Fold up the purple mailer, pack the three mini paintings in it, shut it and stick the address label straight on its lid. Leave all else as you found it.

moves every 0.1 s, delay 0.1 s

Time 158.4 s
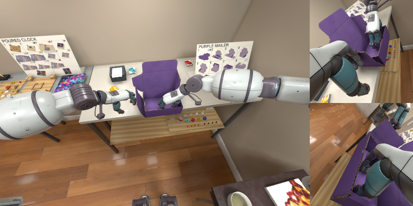C553 R522660365495598521401497488045t519526653i527590654m506591655e639566305 L459639348513598513426518435058t522481653i530402655m506403655e340575260 E496553

L486507522501518497500t501487498i500508499m500505499
L488507523502518497500t500505501i500500501m500500501
L491506523503518497500i500498501
L493506524504518497500t499509501i500498500m500498501
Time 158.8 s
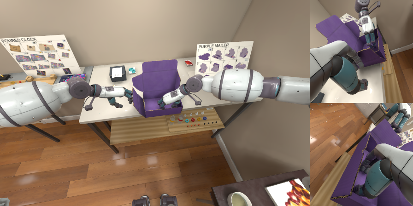C553 R522659365495598521401497488045t519526653i527590654m506591655e639566305 L455640355519598511413522455039t522468652i530409654m506408654e340570265 E496553

L496505525505519496500
L497504524505518496500
L499503516503511498500
L500502507
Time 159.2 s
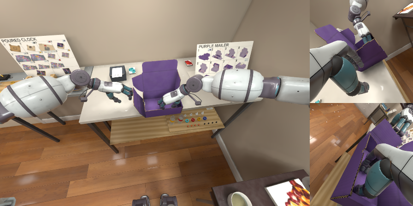C553 R522659365495598521401497488045t519526653i527590654m506591655e639566305 L452642365529595511406530485050t522477653i530407654m506406655e346578271 E496553

hold
L500501500500500500500
hold
hold
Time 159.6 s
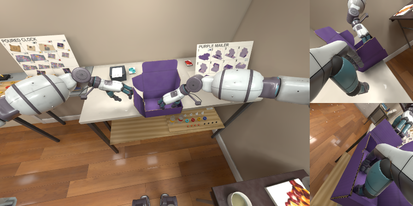C553 R522659365495598521401497488045t519526653i527590654m506591655e639566305 L452642367530595511406531488050t521477653i530407654m506406655e347579272 E496553

L514495503
L528490504
L536490505e512499521
L537494506500500499500e513501521
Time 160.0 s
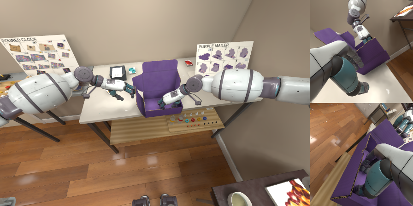C553 R522659365495598521401497488045t519525653i527590654m506591655e639566305 L456640368530595511406531489050t521477653i530407654m506406655e349579275 E496553

L536497507500500498500e515506519
L535503506500501497500e516511517
L532510506501501493500e516519510
L528518505502501489500t500498500i500501500m500501500
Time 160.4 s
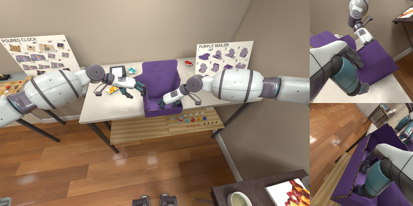C553 R522660365495598521401497488045t519526653i528590654m506591655e639566305 L473638370532594511406533489050t521477653i530407654m506407654e355582284 E496553

L520523503502501486500t500497500
L512524502502501486500t500494500i500499501m500503500
L506518502501499497500t500494500
L505511501499498510500t500496500m500502500
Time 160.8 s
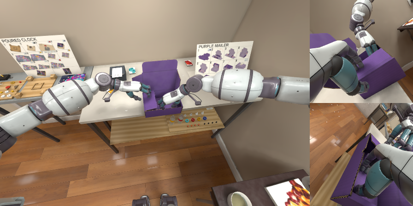C553 R522660365495598521401497488045t519526653i527590654m506591655e639566305 L482645371549586512414550492045t522475653i529409654m506408654e361596282 E496553

L505505502498499518500t500497500i500502500m500502500e498464526
L504506501497499520500t500499500i500501500e501461529
Ri502501500 L504505501497499520500t500498500i500501500e506464529
L503506501497498520500t500500499
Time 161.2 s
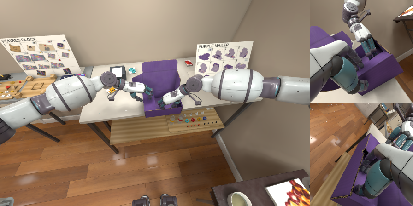C553 R522659365495598521401497488045t519526653i527590654m506591655e639566305 L483649371530595511406531489039t522470653i529411654m506410654e362586290 E496553

L504509501497498520500t500499500
L504511501497499519500i500501500
L503508502498499512500t500499500
L501504502499500505500t500497500i500503500m500503500
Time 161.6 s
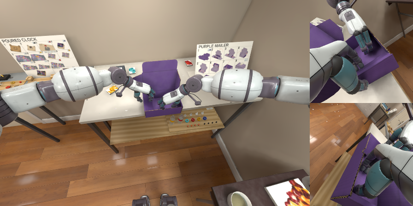C553 R522660365495598521401498488045t519526653i528591654m506591655e639566305 L484652371503600507401504486039t522469653i529411654m506410654e368575302 E496553

Li500504500m500504500
Lt500497500
Lt500497499i500504499m500504499
Li500504499m500504499
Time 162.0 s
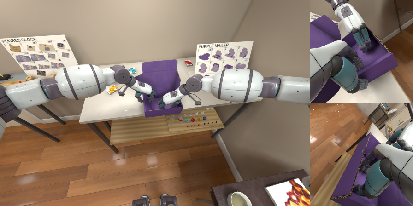C553 R522660365495598521401498488045t519526652i528591654m506591655e639566305 L484653371498600507401499486035t522467653i529412655m506412655e369574303 E496553

L499505501
L498513501500500501500t500498500
L498516500
L498514500
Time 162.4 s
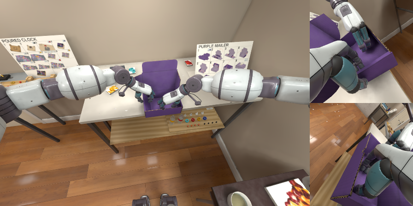C553 R522660365495598521401498488045t519526652i528591654m506591655e639566305 L483655371498600507401499486029t522465652i529415654m506415654e369575303 E496553

L497510501i500502500
L497507501500500499500t500499500m500502500
L498504501t500498500i500503500
L497504501t500497500i500504500m500503500
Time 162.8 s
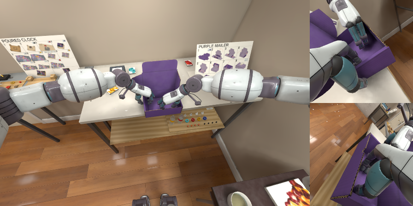C553 R522660365495598521401498488045t519526652i528591654m506591655e639566305 L483659371498600507401499486028t522464652i529415654m506415654e369577302 E496553

Lt500496499i500505499
L497504502t500496499
Lt500496499i500506499m500503499
L497504502t500496499i500506499m500504499
L496504502t500495499i500507499
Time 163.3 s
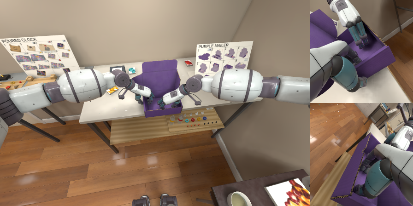C553 R522660365495598521401498488044t519526652i528591654m506591655e638566305 L482659371499600507401500486025t523461652i529415654m506416654e369578302 E496553

hold
Lt500494498i500508498m500505499
Lt500494498
Lt500493498i500509498
Lt500492498i500509498
Li500510498m500506499
Lt500491497m500506498
Lt500490497i500511497
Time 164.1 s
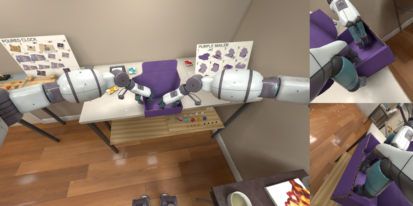C553 R522660365495598522401498488044t519526652i528591654m506591655e638566305 L482659371499600507401500486022t523459652i530416654m506416654e369578302 E496553

L497502502t500489496
L497501502t500488496i499512497m500507498e499495502
L497500502t501487496i499512497
Li499513497
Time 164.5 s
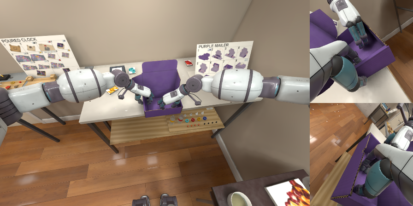C553 R522660365495598521401498488044t519526652i528591654m506591655e638566305 L482659371499600507401500486021t523458651i530417654m506417654e369577302 E496553

Lt501486496
L498500502t501485495i500514496m501508498
Li500515496
Lt501482494i500518495m500511497
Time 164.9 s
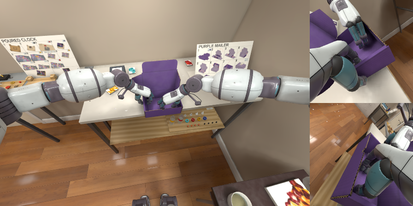C553 R522660365495598521401498488044t519526652i528591654m506591655e639566305 L482659371499600507401500487020t523458651i529417654m506417654e369576302 E496553

Lt501481493i500517495
Lt501480493i500516495m500509497
Lt502479492i500515495m500508497
hold
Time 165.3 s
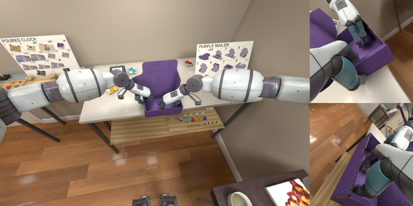C553 R522660365495598521401498488045t519526653i528590654m506591655e639566305 L481659371498600507401499486006t523453650i530427652m506426652e369576302 E496553

Lt501481493i499510497m500504499
L502497502m501505499
Li499511497
L503497502t501480492i500513496m500507498
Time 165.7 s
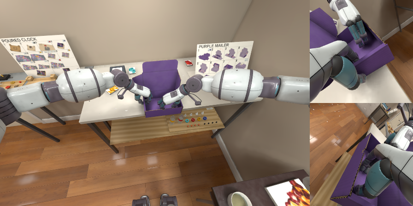C553 R522660365496598521401498487045t519525653i528590654m506591655e639566305 L481659371498600507401499486004t523451651i529427652m506426652e369576302 E496553

Lt501479492
Li500513496m500508498
Lt502477491
L502498501i500514495m501508497
hold
Lt502476490m500509496
hold
L502500501
L502502501t501477491i499513495
L502504501
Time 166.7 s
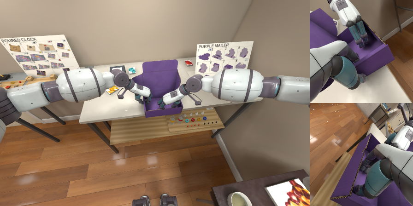C553 R522660365496598521401498487045t519525653i528590654m506591655e639566305 L481659371498600507401499486004t523452651i530428653m505428653e369576302 E496553

hold
hold
R504500497 Lt502477491i500512496
R505488496 L501504503
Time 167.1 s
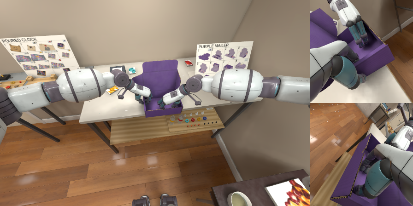C553 R522660365496598521401498487045t519525653i528590654m506591655e639566305 L482659371499600507401499486004t522453652i530429653m505428653e369577302 E496553

R504477498 L500503508
R503469498t500499500i501501500m500501500 L498504513500499500500
R501464497499500501500e508482495 L497504516
R497458499498501503500e507482496 L496504516
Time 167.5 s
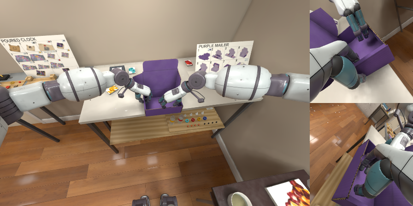C553 R523652363496598521401499487045t522525653i529591654m506591655e642562302 L481659373499600507401500486004t523452652i530429653m505428653e370577303 E496553

R487460504497502504500e500487503 L496504516
R477468508497502505500e491494511 L497504515
R468472511497501505500e484496518 L499504510
R467474513497501504500e482496520 Lt501479491m501510495
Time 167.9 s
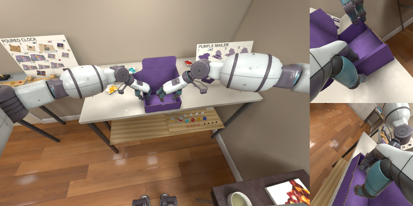C553 R518634363491598518401493489047t522524653i530592654m506592655e642556304 L480659381499600507401500486004t523452652i530428654m505428653e372577305 E496553

R478485508498501503500 L499504500
R492496502
hold
hold
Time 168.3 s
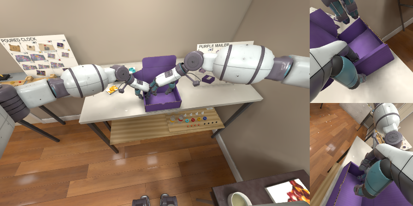C553 R509627366487598516401489491047t522524653i530592654m506592655e637555309 L480659382499600507401500486003t523452651i530428654m506428653e373577305 E496553

hold
hold
R499501500
R499501500
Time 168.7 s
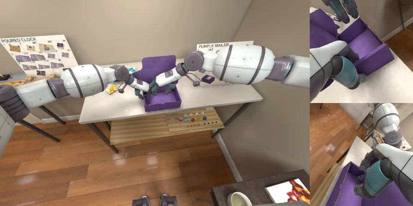C553 R509627367487598516401488491047t522524653i530592654m506592655e637555309 L480659382499600507401500486003t523452651i530428654m506428653e373577305 E496553

hold
hold
hold
Rt519509501i500514501m500506501
Rt549531492i502539496m500522503
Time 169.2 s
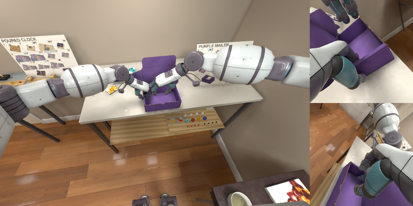C553 R509627366487598516401488491047t522524653i530592654m506592655e637555309 L480659382499600507401500486003t523452651i530428653m506428653e373577305 E496553

Rt564557474i505567480m500565495 Lt501479492i499511496m501511494
Rt548575453i506564471m500585476
Rt505578444i505546470
Ri503521482m501535475
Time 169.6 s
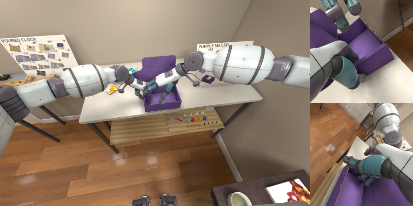C553 R509627366487598516401488491057t592588621i535662634m506667645e637555309 L480659382499600507401500486004t523452651i529428653m506428653e373577305 E496553

Rt487524482i501506495m501507494
Rt494506496i500490508m500496503
Rt502498502i498463518m500473516
Rt504495504i497440512m500445516
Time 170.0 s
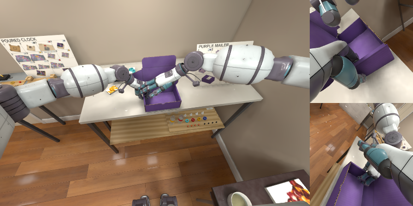C553 R509627366487598516401488491029t577625593i537668628m506681634e637555309 L480659382499600507401500486004t523452651i529428653m506428653e373577305 E496553

Rt504495504i497443500m501433503
Rt505495502i498462490m501448492
Rt504497501
Rt503497501m500492495
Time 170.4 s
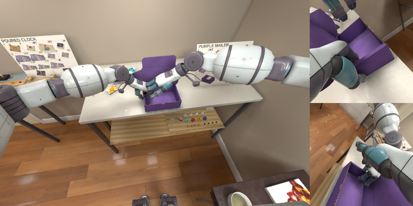C553 R509627366487598516401488491000t581620597i533603632m507609640e637555309 L480659382499600507401500486004t523452651i529428653m506428653e373577305 E496553

hold
R497503500 Lt501483494i500509497
R486515500502501503500 Lt500487495i500506498m501509495
R473529500504503507500 Lt500489497i500504499m500508497
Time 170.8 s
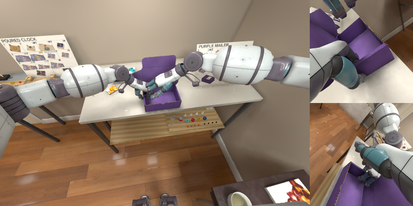C553 R508628367487598517401488491000t583618598i533601630m507605638e637556309 L480659382499600507401500486004t523452652i529428653m506428653e373577305 E496553

R468537499505503508500e487524507 Lt500491497i500503499m500506497
R469536499506503508500e486523507 Lt500493498m500506498
R479531500e489520504 Li500502499m501505498
R491527499502500503500e493516501 Lt499494498
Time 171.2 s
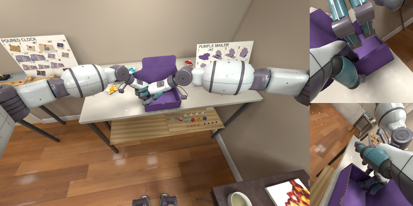C553 R495642367477595523403478494000t583618598i533601630m507606638e631564312 L480659382499600507401500486005t522453652i529428654m506428653e373577305 E496553

R498519500e497510500 L499505500
R500514500e499507499 L499507500t499495499m500505498
R500511499 Li500502500
R500510500 Lt501495499m500504499
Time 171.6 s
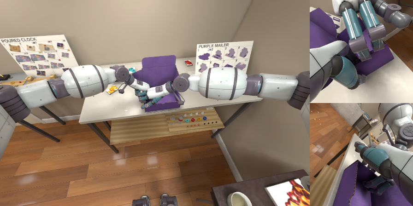C553 R493649367475594525403476493000t583618598i533601630m507605637e629570313 L480660382499600507401500486005t521454652i530428653m506428653e373578305 E496553

R500514500m500500501
R500517500i500500501 L499504500
R501516500m500500502 Lt501494498i500503499
hold
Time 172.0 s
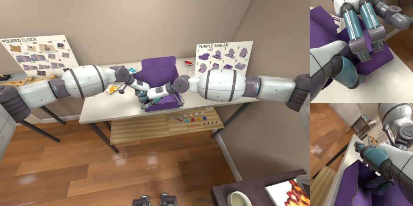C553 R493650367473593525404474493000t583618598i533600628m506605635e629572313 L480661382499600507401500486006t521454652i530427654m506428653e373578306 E496553

Ri501500503m501500504
R501514500500500496500
Ri501500504
Rm501500504
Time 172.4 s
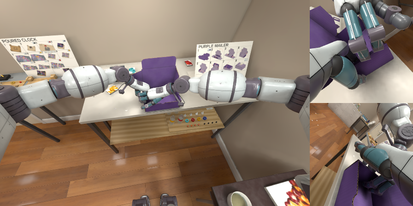C553 R493650367472593525404473494000t583618598i533600628m506605635e629572312 L480661382499600507401500486005t521454652i530428654m506428653e373578306 E496553

Rm501500505 Lt502491498i500504499m500506498
Ri501501504 L499502501t503484495i500508498m500507497
L499502502t502487496i500506498m500506497
R501515501i502501503 L499501503t501496498i500502499m500502499
L500501503t500500499i500500499m500501500
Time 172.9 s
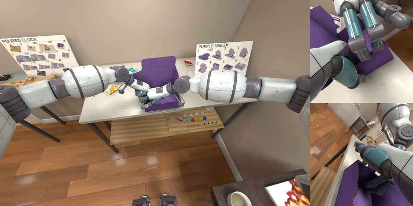C553 R493650367472593525404472494000t583618598i533600630m506605637e630572312 L480660382499600507401500486004t521453652i530428654m506428653e373578306 E496553

Rm501500504 L500500503t500501500i500499500m501500500
Rm501500504 L500499504
Lm500499500
R501512500 L500496504t500501500i500498500m500498500
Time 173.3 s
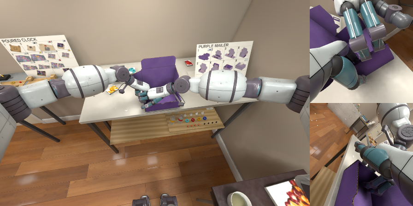C553 R493650367472593525404472494000t583618598i533601630m507606637e630572312 L480660382499600507401500486008t522455652i530427654m507427653e373578306 E496553

R503496501498498492500 L499482503499500499500t500505500i500495500m499494500
R508477504497496490500 L499465502498501497500t500503500i500498500m500498500e492485500
R518468509497496490500i500500499 L498457500498501496500t500506500i500496500m500496500e491481499
R531468512497496491500i499499498m499499497 L497458498498501496500i500497501m500498501
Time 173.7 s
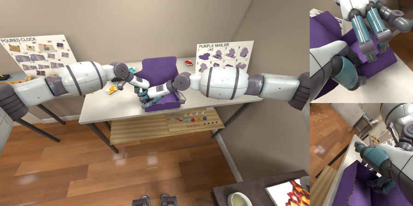C553 R495645366477595522403478492000t583618598i535601632m508606641e630568312 L480652382501600506401501486015t521459652i530423654m506423653e372575305 E496553

R540474512496496492500e512479494 L492466497499504496500t500507501i500493501m500494501
R540478513496496494500m499500497e512482493 L486473498501507495500t500503501i500497501m500497501
R525487510497498496500 L480478499502509494500t500505500i500495500m500494500
L478481499502510493500t500506500i500494500m500494500
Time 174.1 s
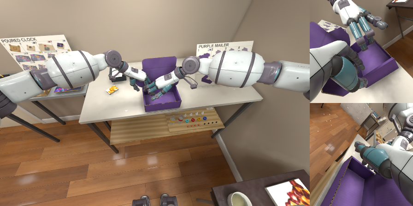C553 R510634372485597518402488487000t583618598i534600630m507605638e635559310 L477636382507600506401508492026t521465653i530418655m506419654e367570303 E496553

L484491499i500495500
L494498500499503498500
L500501500499501500500
hold
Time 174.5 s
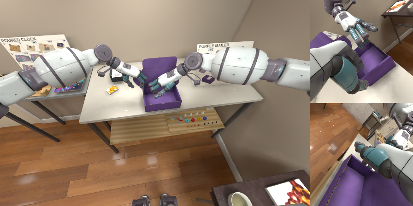C553 R513632373487598516401489487000t583618598i534600630m507605638e636558310 L472630382515599507401515501036t521470653i530413655m506413654e364571299 E496553

hold
hold
L499502499
L499503499
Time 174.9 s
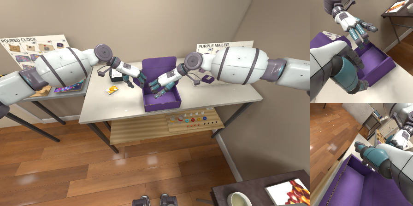C553 R512632373487598516401489487000t583618598i534600630m507605638e635558310 L471630382514599506401514501037t521470653i530413655m506413654e364571299 E496553

hold
hold
hold
hold
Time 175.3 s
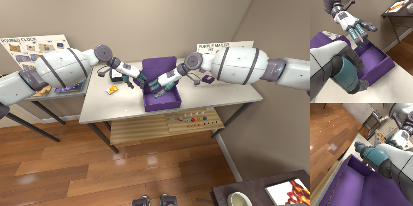C553 R512632373487598516401489487000t583618598i534600630m507605638e635558310 L471631382514599506401514501037t521470653i530413655m506413654e364571299 E496553

Rt503497502i499501502
Rt514474518i499507514m500503504
Rt507436541i498518522m500510510
Rt474402553i497527519m499517514
Rt431394538i497521509m499517511
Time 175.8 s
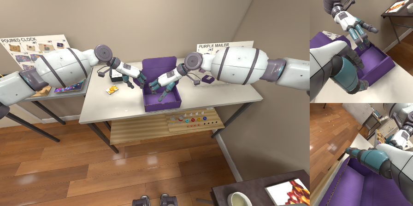C553 R512632373487598516401489487000t595594615i533609645m507609642e635558310 L471631382514599506401514501037t521470653i530413655m506413654e364571299 E496553

Rt437428518i498508502
Rt455463501i499501500m500507503
Rt483485496m500505501
Rt491494498
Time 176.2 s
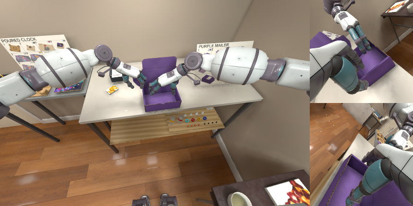C553 R512633373487598516401489487117t527491654i530630654m506628654e635558310 L471631382514599506401514501037t521470653i530413655m506413654e364571299 E496553

R500505501500500499500 L499499500500501500500t500502500i500499500m500499500
R497521504501499495500 L494492504501507500500t500503500i500497500m500497500
R494537507502498491500t499499500 L490486508502512500500t500502500i500499500m500499500
R494545508502499492500e480511515 L488483509502514500500t500504500i500496500m500496500
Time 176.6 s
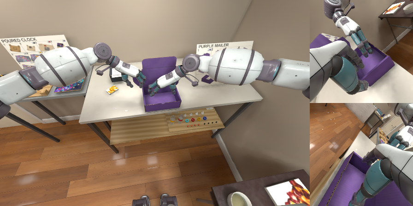C553 R512638374492598517401494486119t522487652i529630654m506630654e633559312 L469629383515599507401514508040t521472653i530411655m506411654e364571300 E496553

R496545506e485514510 L488484509501515500500t500502500i500499500m500499500
R498539503501500499500e490515505 L489484509501515500500t500505500i500495500m500495500
R500532501 L492485509501515500500t500501500i500499500m500499500
R501524501 L498487511502515500500t501504500i500496500m500496500e517491517
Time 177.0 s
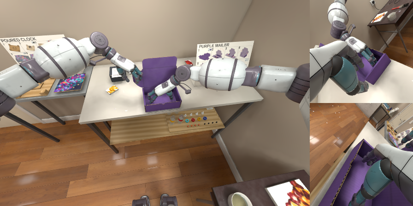C553 R511654376497598518401500485119t521486652i529630654m506630654e627565316 L465623385517598506405514527045t521475653i530409655m506409654e368569303 E496553

R501519499 L504494512502515501500t501501500i500499500m500499500
R500512499 L510499513501514501500t500505500i500496500m500496500
Ri501500500m500500501 L516501513502512501500t500501500i500499500m500499500
L525505511506504500500t500504500i500496500m500496500
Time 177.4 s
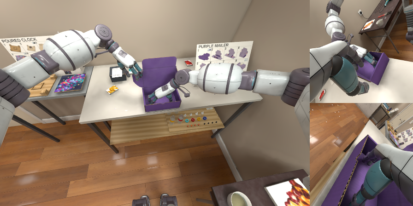C553 R510661377496598519401499485119t521486652i529630654m505630653e625569317 L467619392518598505414514549053t521479653i530405655m506405655e376567312 E496553

Rt501501500 L529505507509495500500t500501500i500499500m500499500
L524505496510489499500t500504500i500496500m500496500e485502489
Rt502501501 L517501489510486498500
Rt502502501i502502500m501501502 L509499489509484496500
